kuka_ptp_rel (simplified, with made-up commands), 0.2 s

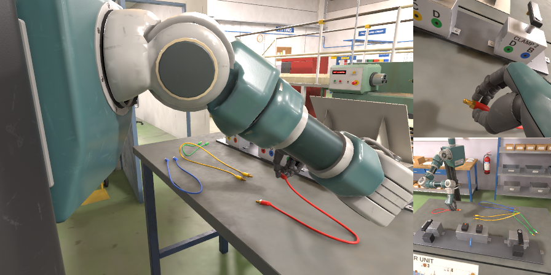R joints 12 55 -13 105 -156 86 -87, 520 -412 85, 21 16 -96, 36 -93 -8, 8, tips 13 34 124, 24 56 125, 6 57 125, -10 42 56, -22 42 51. Torso joints 804. Base. Camera -262 -194 415, 97 2 -26, 2 -100 -2

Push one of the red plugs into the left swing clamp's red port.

PTP_REL {A1 4.27, A2 0.01, A3 -5.25, A4 -0.73, A5 -0.23, A6 4.04, A7 9.63}
GRIP(0.0)
